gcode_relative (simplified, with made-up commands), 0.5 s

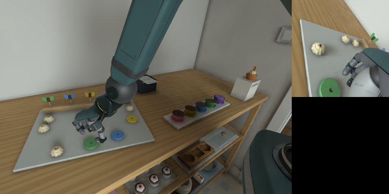R 567 9 857, 0 0 -100, 100 -1 0, 32, tips 16 14 109, 16 79 109, 6 43 74. Base. Camera 268 265 1213, 36 -81 -47, -90 -44 7

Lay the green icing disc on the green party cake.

G91 G1 X-0.1 Y0.0 Z-24.4 A0.0 B0.0 C0.0 S31.8
